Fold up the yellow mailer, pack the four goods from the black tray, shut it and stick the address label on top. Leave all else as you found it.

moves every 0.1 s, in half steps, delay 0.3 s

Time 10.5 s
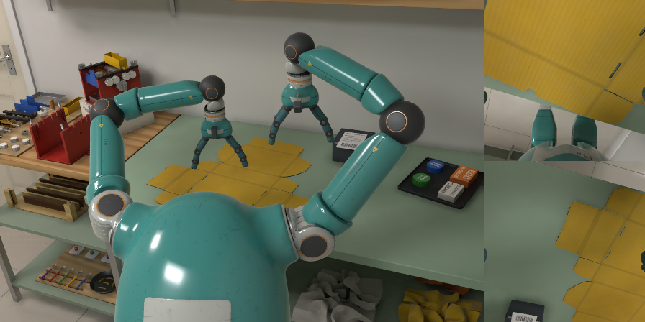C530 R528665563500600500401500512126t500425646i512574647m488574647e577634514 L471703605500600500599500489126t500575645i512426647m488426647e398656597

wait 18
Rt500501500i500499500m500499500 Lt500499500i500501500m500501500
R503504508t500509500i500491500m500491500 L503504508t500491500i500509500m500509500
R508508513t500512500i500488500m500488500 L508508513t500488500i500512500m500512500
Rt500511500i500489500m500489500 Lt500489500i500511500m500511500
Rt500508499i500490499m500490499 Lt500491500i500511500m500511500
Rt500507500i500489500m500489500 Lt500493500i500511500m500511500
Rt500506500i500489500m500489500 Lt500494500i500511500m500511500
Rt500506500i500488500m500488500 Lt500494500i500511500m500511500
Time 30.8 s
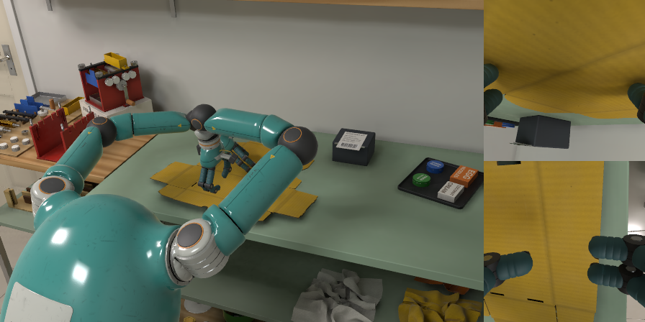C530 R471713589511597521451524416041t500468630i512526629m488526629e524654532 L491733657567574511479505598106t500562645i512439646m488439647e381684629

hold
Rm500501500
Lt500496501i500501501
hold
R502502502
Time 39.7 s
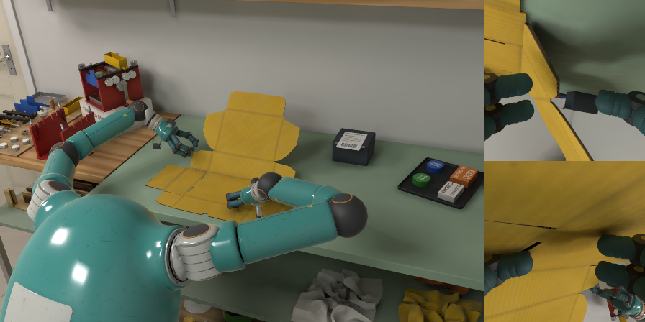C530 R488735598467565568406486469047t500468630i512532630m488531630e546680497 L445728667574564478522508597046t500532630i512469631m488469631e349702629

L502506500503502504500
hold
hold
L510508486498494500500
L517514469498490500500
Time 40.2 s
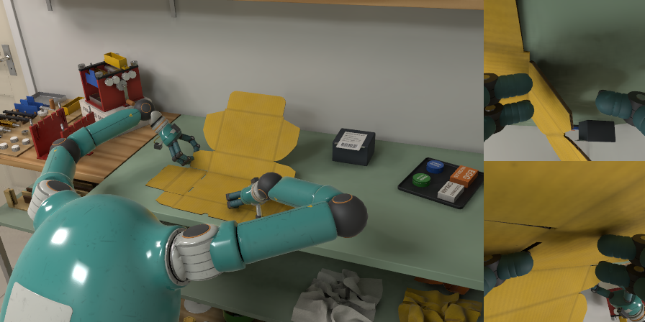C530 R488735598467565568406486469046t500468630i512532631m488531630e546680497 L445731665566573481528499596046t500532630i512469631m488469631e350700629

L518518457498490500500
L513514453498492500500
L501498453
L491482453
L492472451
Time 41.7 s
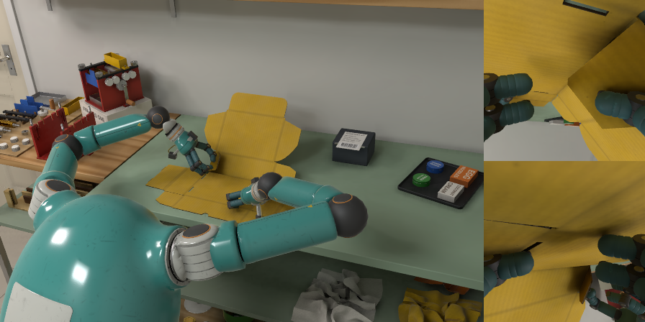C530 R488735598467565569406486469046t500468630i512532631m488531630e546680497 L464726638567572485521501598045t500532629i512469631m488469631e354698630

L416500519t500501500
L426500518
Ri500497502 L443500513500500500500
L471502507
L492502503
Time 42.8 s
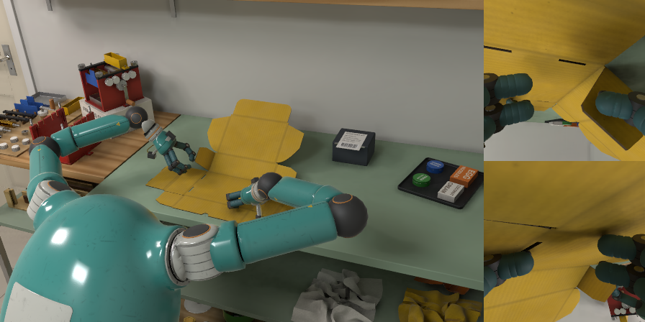C530 R488735598467565569406486469046t500468630i512532631m488531630e546680497 L444726642568572485520501598046t500532629i512469631m488469631e336696625

R507464507499494492500t500467516i500525518m500521514 L475476445521512517500
R505444517500482484500t500465509i500529510m500521508 L466464414530516526500
R502444526502470473500t500479501i500517500m500516502 L473468395535516533500
R503464532501462465500t500497498i500507497 L494480386540510536500
R506482536500458464500m500504500e488482551 L516494384542502538500
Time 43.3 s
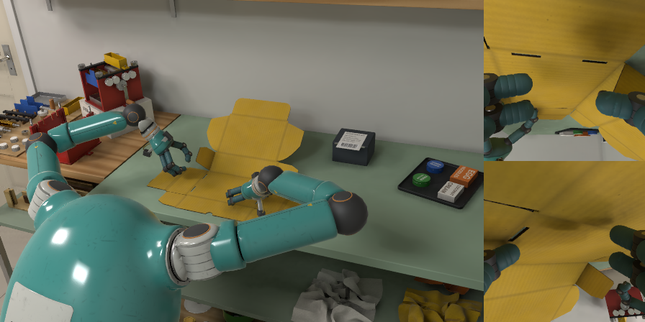C530 R489729600468568566407491464096t500440647i512554650m488552646e545676498 L439721631558581491529490595046t500532629i512469631m488469631e334689624

R506488538500456464500i500500498 L531502388545496540500
R506488538500454462500t500502500 L539514399544494536500
R506486538500456462500 L543530412537494529500e688466487
R504486538502456461500 L541548437523496521500e640466474
R504486536502456461500 L537560468510498511500e582492481
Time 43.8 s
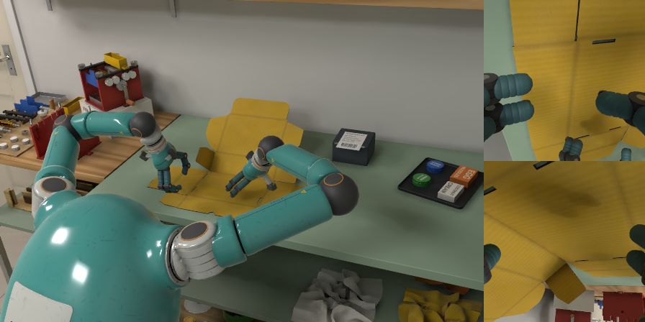C530 R491723609469579553430519432106t500438645i512561647m488561646e542673511 L443720601527593525539466586046t500532629i512469631m488469631e368678629

R504488536500456462500 L527558490
R502488538500456462500 L516550500
R502488538502456461500 L507534503
R504488536502456461500 L502516502
R506490536502456461500e465480546
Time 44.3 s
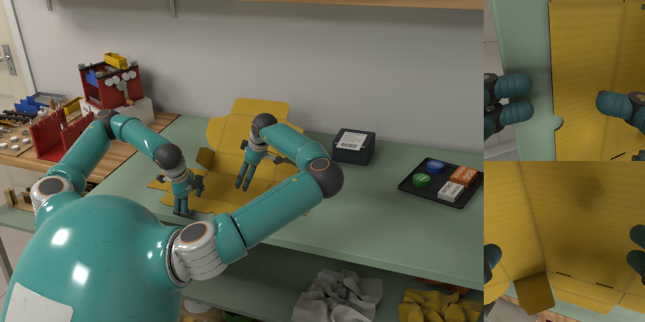C530 R492719619479588542473537411106t500438646i512561646m488561647e535671526 L451734593517592536541460582046t500532629i512469631m488469631e390678626

R504490538500456462500
R504488536500456462500 Lm500498501
R504490536500456462500 Li500498501
R504488536502456463500
R504488536502456463500
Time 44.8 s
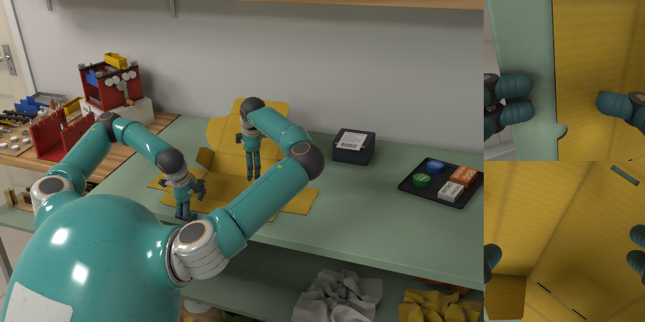C530 R494716629495593537525537411106t500438646i512561646m488561647e526666538 L451735593517592536541461582045t500532629i512470630m488470630e390679626

R506490536502458461500 Lm500497501
R504490536502456461500 Li500497501
R503490534500456462500
R503490534500456462500
R506496536501462467500
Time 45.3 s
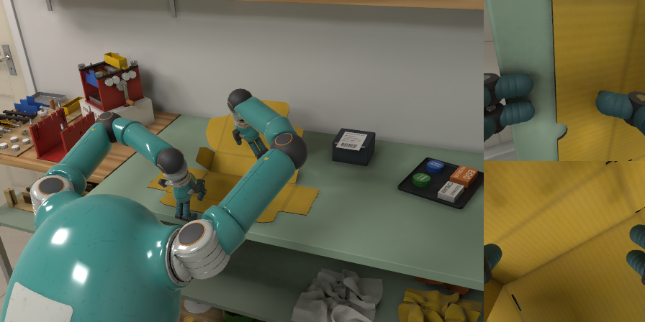C530 R495713638512591540569521431106t500438646i512561646m488561647e517664546 L451735593517592536541461582045t500532629i512470630m488470630e389679626

R510508537501474478500 Lm500497502
R514522536502484486500 Li500497502
R515530534 Lm500496502
R517532532
R515530530
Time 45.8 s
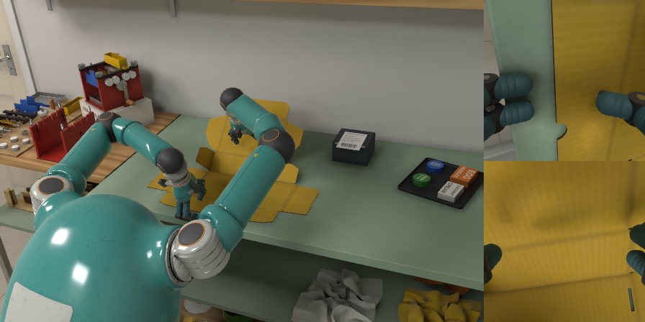C530 R497714648523586545589500455106t500438646i512561646m488561647e511666552 L452735593517592536541461582045t500532629i512470630m488470630e389679626

R511522521
R505512509 Li500497501
L500504500502500500500
Li500496501
hold
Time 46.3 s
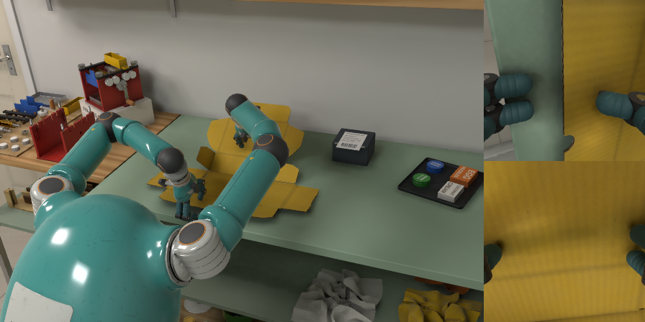C530 R501720654523586545589499455106t500438646i512561646m488561647e508671556 L452735593517592535541461582046t500532629i512469631m488469631e389679626

hold
Lm500496501
R498498500
hold
Li500497502
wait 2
R501504508498496500500
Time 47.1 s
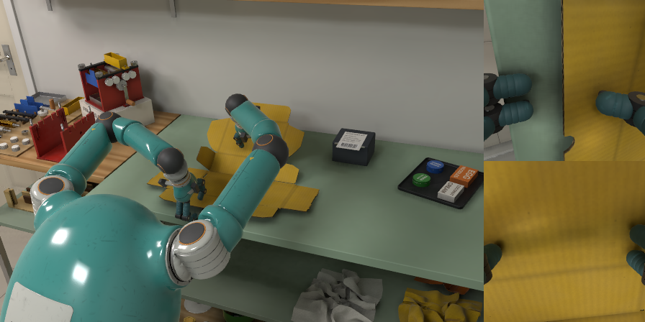C530 R501720654523586545589499455106t500438646i512561646m488561647e508671556 L452735594517592536541460582046t500532629i512469631m488469630e390679626

R500506516498492500500
R499508518500492500500 Lm500497502
R501506518500492500500
R500506512
Li500497501
hold
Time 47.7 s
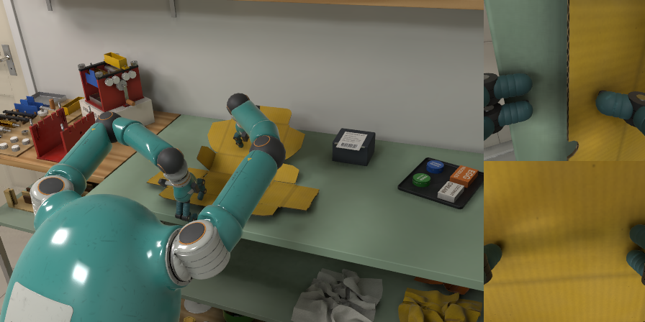C530 R501721658521586546592499461106t500438646i512561646m488561646e505673558 L452735593517592536541460582046t500532629i512469631m488468631e390679626

hold
L509506509500498500500
L517506520500496500500
L522506527500494500500m500498501
R500498498 L525506531502492500500
R496484486 L525506529502494500500i500499501
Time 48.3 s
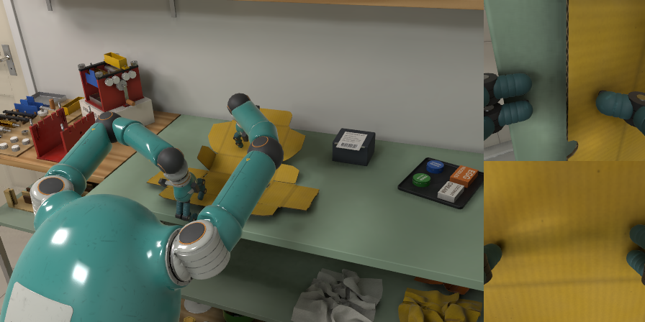C530 R500721658520586546592499461106t500438646i512561646m488561647e505673558 L453735594517592536540460583047t500532629i512468631m488468631e390679626

R491470471 L522506525502494500500m500499501
R486460450498500502500 L513506516
R485462429496498503500e544456455 Li500500501m500500501
R491484416492500501500
R498508409486500500500
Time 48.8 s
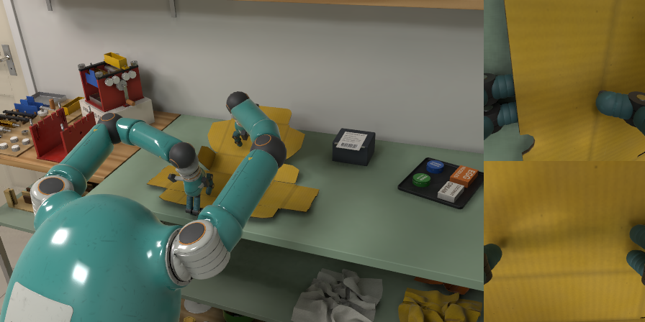C530 R499717654520586546592499461106t500438646i512561646m488561647e509668554 L459735601515592537535460585048t500532629i512467631m488468631e391680625

R500522409484500502500
R501526413484500502500 Li500501500
R503542427486500502500
R502560445490500502500 Lm500500501
R500570472
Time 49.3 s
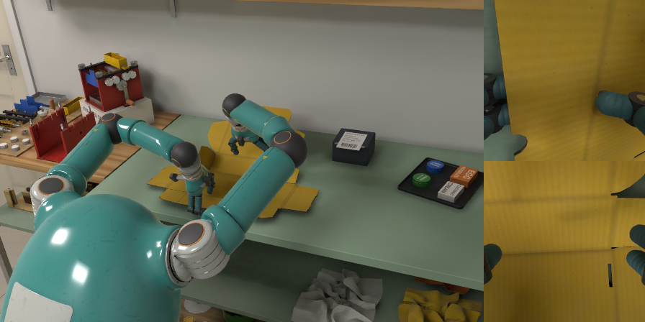C530 R497716630518591538592497462106t500438646i512561646m488561647e522663541 L459735601515592537535460585047t500532629i512468631m488468631e391680625

R499568492
R500556500 Lm500501500
R500540502e499510506
R500524500
hold
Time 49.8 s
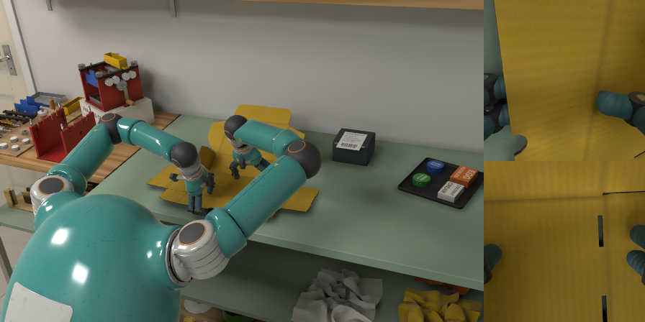C530 R497732620518593533592496462106t500438646i512561646m488561646e526669538 L459735601515592537535460585046t500532629i512469631m488468631e391680625

Rm500498501 L501506504500500500500
Rt500499500
Rm500497501 L501502504
R502522500 L503490506
R502524500 L504474510
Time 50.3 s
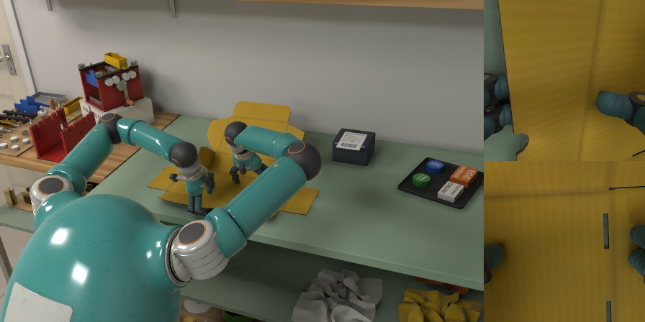C530 R496733620517592534592497462106t500439646i512561646m488562646e526668538 L459735601515592537535461585046t500532629i512469631m488469631e391680625

R502524500t500498500m500496501 L507456517511500492500i500501499
Rm500496502 L510448527520500485500
L513450547509500480500i500503498m500503498
Rm500496502 L514460567489500479500i500504498m500504498e432494517
L516480578475502482500i500505498m500505498e424508518
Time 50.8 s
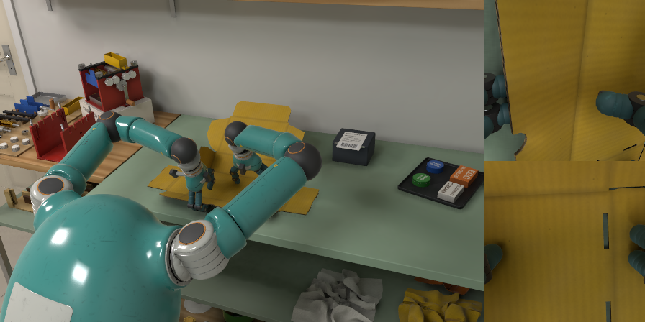C530 R497733620518592534592497461106t500439645i512561646m488562646e526668538 L460729604518589542534455583049t500532629i512466632m488466632e390676625

L517500580470504488500m500506497
L517514570473504496500m500507498
Rt500501500m500496501 L517520554484502500500i500505499m500506498
L504508516498500500500
L492492477510498498500m500505499
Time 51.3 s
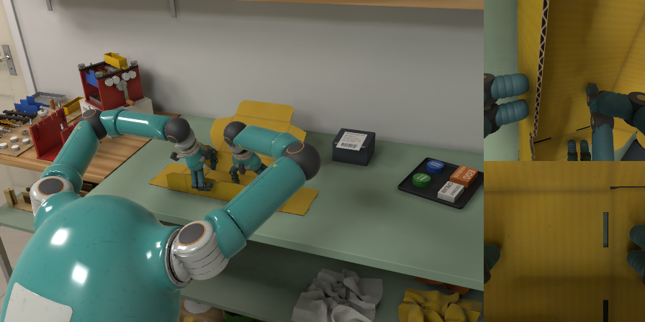C530 R496733620519592534592496461108t500436645i512561646m488561647e526668539 L463723620531591529529462588048t500532629i512468630m488467631e376679629

Rt500503501 L486486448520496501500m500503500
Rm500496502 L485492431527496506500
Rt500503501 L482506438521496505500i500498501
Rt500504501 L475516457508496501500m500500501
L467518483491496491500i500497501m500498501
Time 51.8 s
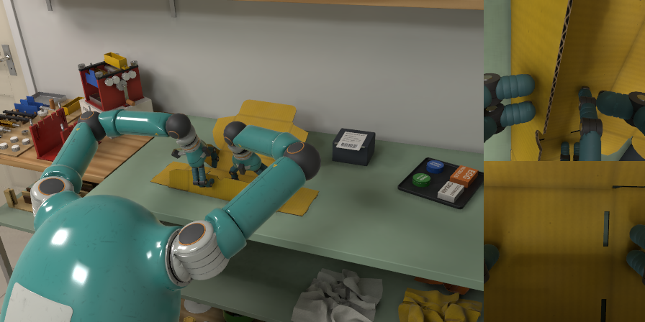C530 R496733620518592534592496461108t500436645i512561646m488561646e526668539 L462722616530589535528457586044t500532629i512472629m488472629e380676628

L462516502477498483500m500497501
Rt500504501 L457516513470498478500e393524513
Rt500505501 L458516515470498478500m500498500e387522505
L460516514472498478500e388520497
Rm500495501 L459516512472498476500
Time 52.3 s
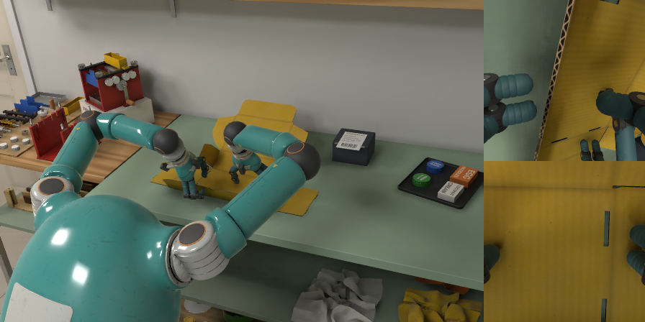C530 R496733620518592534592496461107t500437645i512561646m488561647e526668539 L454726609535588533522458588045t500532629i512469630m488471630e367680630

L459514512472498476500
L459516512470498478500
Rt500505501m500494501 L459516512470496478500
L461516512472496478500
Rt500506501 L463516512474498478500
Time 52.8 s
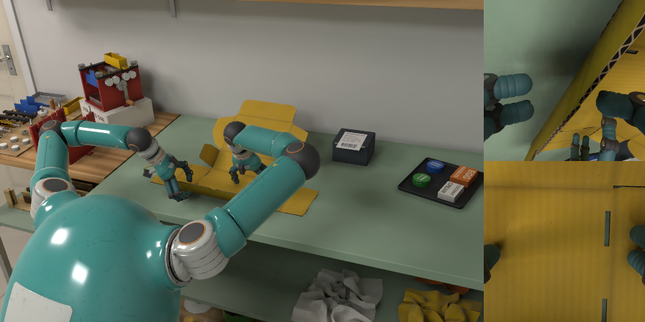C530 R496733620518592534592496461107t500437645i512561646m488562646e526668539 L443729612554584511513479597046t500532629i512469630m488469630e337685625

Rt500506502 L467514511477498479500
L479508509486498488500
Rm500493502
Rt500507501 Lt500499500
Lt500499501
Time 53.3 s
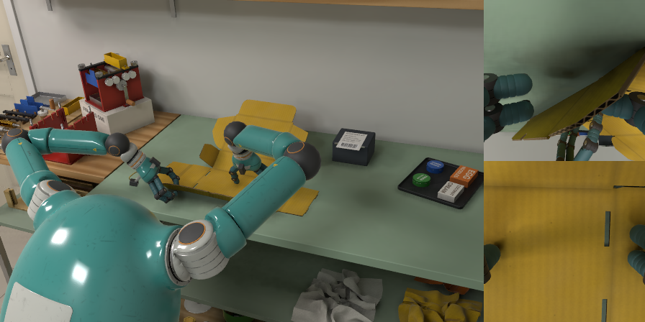C530 R496733620518592534592496462107t500437645i512561646m488562646e526668539 L433733614569572495507500600047t500533629i512469630m488469630e318683615

L501502504
Rm500492502 L491506518498504500500
L481510535498508500500
L483512547500508500500
Rt500507501 L492510550500506500500
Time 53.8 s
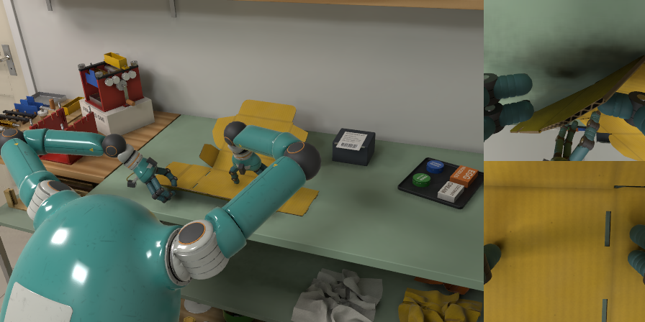C530 R496733620518592534592496462107t500437645i512561646m488562646e526668539 L432733615569572494508500600046t500532630i512469630m488469630e318682614

Rm500491502 L502498552500496500500
L512482553500486500500
Rt500508501 L522470549500476500500
L531464544500470502500
Rm500490503 L543462528500466502500m500501500
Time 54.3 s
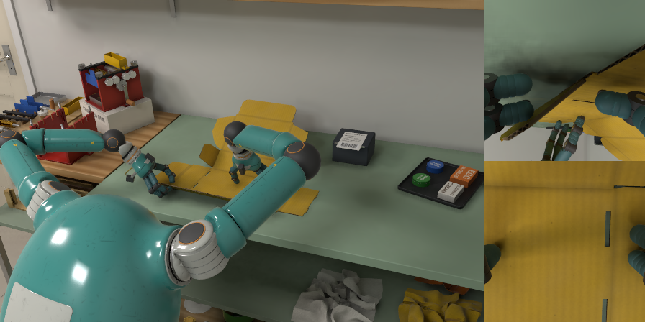C530 R496733620518592534592496462107t500437645i512561646m488562646e526668539 L429734628569572493510501600046t500532630i512469630m488469630e318684614

Rt500508502 L552464512500468500500e547498527
L563472488500476500500m500501500e556500532
Rm500489502 L568482469500486500500t500500499m500501500e566506534
Rm500489502 L561496462
L545504465
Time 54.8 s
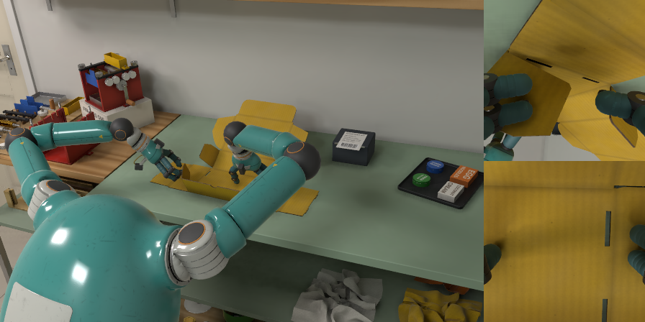C530 R496733620518592534592496462107t500438645i512561646m488562647e526668539 L440724635568572511483501599046t500532630i512469630m488469631e328683621

L525506478
L509504493m500499500
Rm500489502
hold
Rt500509501 L499502504
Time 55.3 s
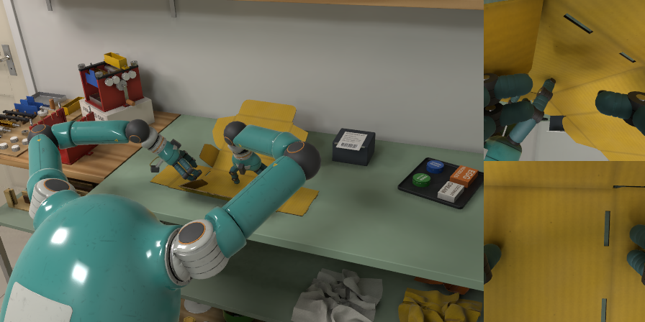C530 R496733620518592534592496462107t500438646i512561646m488561647e526668539 L451723627568572514480501598045t500532629i512469630m488469631e338686625

L485506519500506500500
L465510536500512500500
L442512554500518500500
L431512565504526501500
Rm500488501 L446508555513538504500
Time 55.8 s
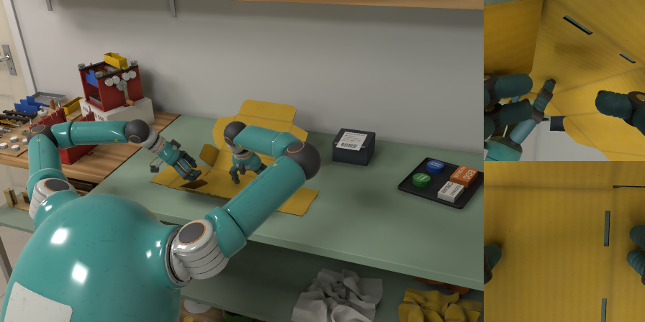C530 R496733620518592534592496462106t500438646i512561646m488561647e526668539 L449724629568572512483501598046t500532629i512469630m488469631e333685623

L467500535521548505500
Rt500507501 L479496521525554506500
Rm500488502 L484494517528554508500
L486496516528554508500
L488494516528554508500e520502513
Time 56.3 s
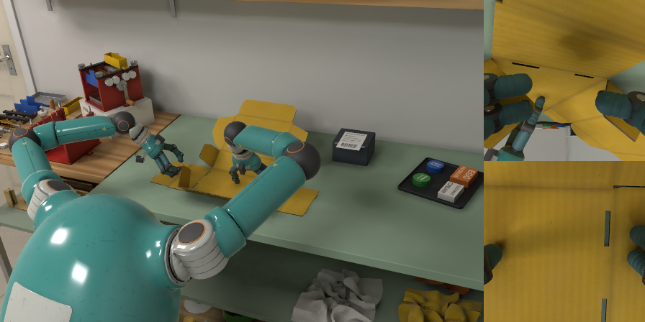C530 R496733620518592534592496462106t500438645i512561646m488561646e526668539 L435725642567574498515490598046t500532629i512469630m488469631e325686620

L488494514528554508500e525500514
L486494516528554508500e524500512
L486496516525554506500
Rm500487503 L488492516527552506500
L488494514528552508500
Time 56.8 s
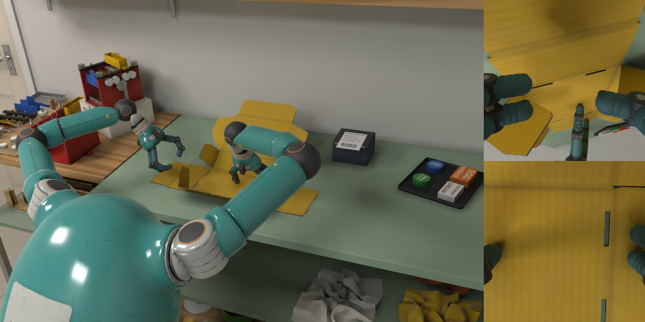C530 R496733620518592534592496462106t500438645i512561646m488561646e526668539 L431723645557581485561470574046t500532629i512469630m488469631e331687623

L486494514528554508500
L486496516528554508500
L488496514528552508500
L485504510526552508500
L483514507526554508500
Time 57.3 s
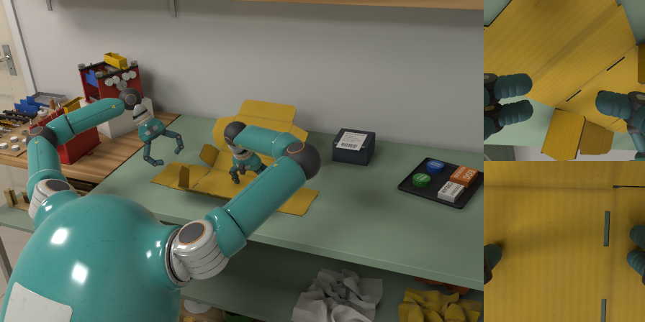C530 R496733620518592534592496462106t500438645i512561646m488561647e526668539 L426722648543588481589463527046t500532629i512469630m488469631e338687625

L480526503526554508500
L480540501524550508500
L484554500517536505500
L492562499509522505500
Rt500507502m500487502 L500554500
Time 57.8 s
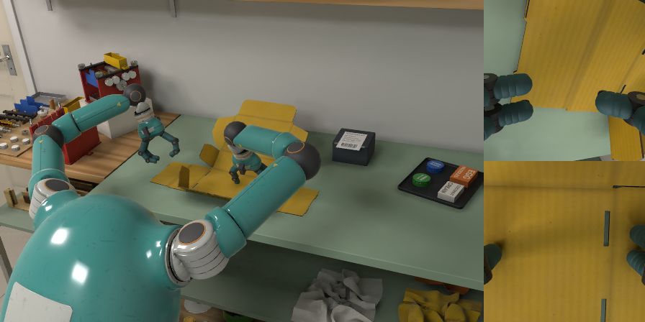C530 R496733620518592534592496462106t500438645i512561646m488561647e526668539 L421725650527595486591469472046t500532629i512469630m488469631e340688626

L504540499e496506499
Rm500486502 L502522502
L502514502500500500500
Lm500499502
Li500498502m500498502
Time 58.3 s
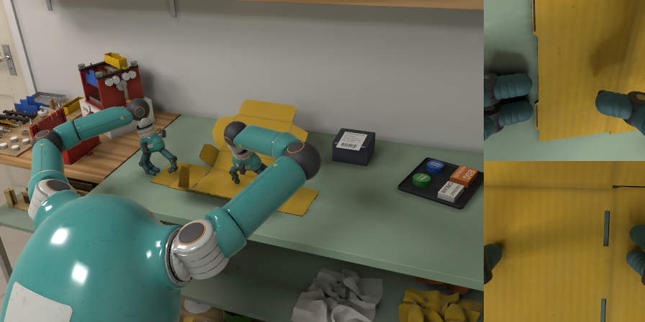C530 R496733620518592534592496462106t500438646i512561646m488561647e526668539 L419737650523597488587474458045t500532629i512470629m488470629e339690626

L504512499i500497503m500498503
L511510494
Rt500507501 L519508491m500497503
L517510491i500497503m500498503
L511510494
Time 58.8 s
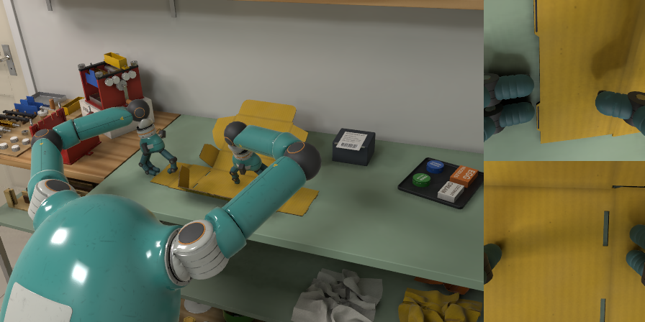C530 R496733620518592534592496462106t500438646i512561646m488561647e526668539 L419737649522597489587475457045t500532629i512470630m488470630e339690626

L510500496495500495500
L512490496492500489500i500499501m500502502
L513478494489500483500m500504501
L515466494488500476500i500502499m500507500
L519460493487500472500i500504498m500509498
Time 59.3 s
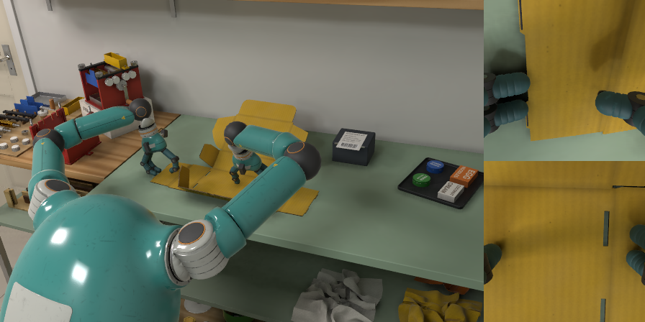C530 R496733620518592534592496462106t500438646i512561646m488561647e526668539 L421735648525596487586472458050t500532629i512466633m488463633e340690626

L523462492486498472500i500506497m500512497
L527466490486498474500i500503499m500517496
R502526500t500505500 L525470492488500478500m500519495
Rt500502500 L502480502495500493500m500520495
Rt500499500 L480496513504500510500m500519496
